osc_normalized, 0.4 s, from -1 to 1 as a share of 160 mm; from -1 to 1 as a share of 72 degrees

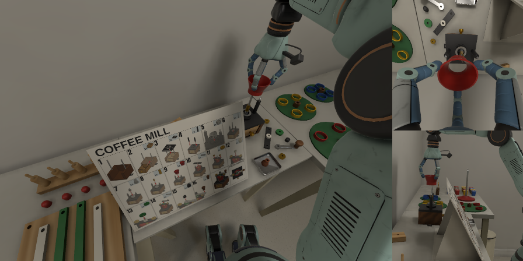R 510 -17 252, 0 0 -100, 9 100 0, 69, tips 0 -42 146, 37 21 146, -38 22 146. Camera 51 210 557, 61 0 -79, -1 -100 0

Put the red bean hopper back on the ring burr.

[-0.049, 0.042, -0.463, -0.003, -0.002, -0.026, 0.24, 0.000, 0.000, 0.000, 0.000, 0.000, 0.000, 0.000, 0.000, 0.000]
